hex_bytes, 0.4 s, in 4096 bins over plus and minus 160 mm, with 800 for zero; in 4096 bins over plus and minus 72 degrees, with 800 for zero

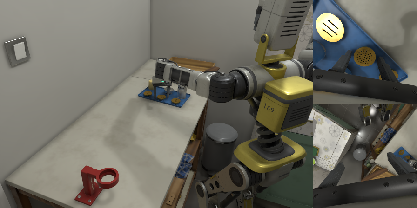R 524 262 1181, 0 100 0, -91 0 -41, 110. L 45 708 1301, 0 100 0, -100 0 -7, 66. Base. Camera 1533, 1 51 86, 100 -2 0

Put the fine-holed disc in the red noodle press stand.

8008008008008008000007FF7FF808800800800966800800800
